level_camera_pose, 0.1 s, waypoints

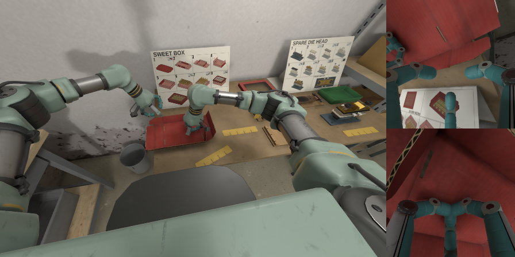R -14 553 394, -16 99 -2, -97 -16 -17, 0, tips 0 -6 131, 5 3 132, -6 3 132. L -178 490 467, 42 90 8, -89 43 -15, 47, tips 0 32 133, 27 -16 133, -27 -16 132. Base. Head -10 53. Camera 1393, 0 80 60, 100 0 0
R496638349484599498403484483000t500500500i500500500m500500500 L456623367542590508411543485047t500500500i500500500m500500500 B500500500 E500500

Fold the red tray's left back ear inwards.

R497641348485599497403484483019t500517487i476486476m524486476 L456627369542591507411542484047 B500501500
